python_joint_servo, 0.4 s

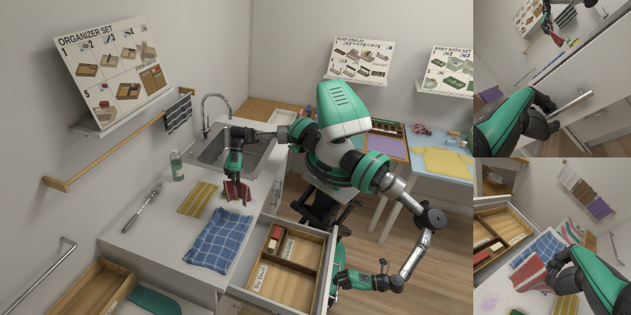R joints 84 46 -45 100 80 -89 7, 538 -160 335, -1 -1 -100, 77 64 -1, 0, tips 17 41 123, 24 57 125, 6 56 125, -10 43 56, -22 42 51. L joints -34 57 22 99 141 -53 -99, 384 354 30, 34 -45 -82, -50 65 -57, 8, tips 15 -35 124, 24 -58 126, 6 -59 125, -10 -40 66, -21 -39 60. Torso joints 229. Base. Camera 1133 580 1164, -50 -63 -59, -79 62 1
right.servo_j([1.462, 0.803, -0.785, 1.739, 1.396, -1.560, 0.117])
right.gripper.move(0.000)
right.move_thumb(0.017, 0.041, 0.123)
right.move_index(0.024, 0.057, 0.125)
right.move_middle(0.006, 0.056, 0.125)
right.move_ring(-0.010, 0.043, 0.056)
right.move_little(-0.022, 0.042, 0.051)
left.servo_j([-0.588, 0.992, 0.387, 1.734, 2.460, -0.934, -1.731])
left.gripper.move(0.008)
left.move_thumb(0.015, -0.035, 0.124)
left.move_index(0.024, -0.058, 0.126)
left.move_middle(0.006, -0.059, 0.125)
left.move_ring(-0.010, -0.040, 0.066)
left.move_little(-0.021, -0.039, 0.060)
torso.move(0.229)
base.move(0.000, 0.000, 0.000)

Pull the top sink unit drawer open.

right.servo_j([1.463, 0.804, -0.785, 1.742, 1.397, -1.561, 0.119])
right.move_thumb(0.016, 0.054, 0.118)
right.move_index(0.022, 0.050, 0.123)
right.move_middle(0.006, 0.049, 0.121)
right.move_ring(-0.010, 0.042, 0.056)
right.move_little(-0.021, 0.042, 0.051)
left.servo_j([-0.598, 0.986, 0.403, 1.732, 2.460, -0.945, -1.734])
left.gripper.move(0.007)
left.move_thumb(0.015, -0.033, 0.124)
left.move_index(0.024, -0.058, 0.125)
left.move_middle(0.006, -0.056, 0.123)
left.move_little(-0.021, -0.039, 0.059)
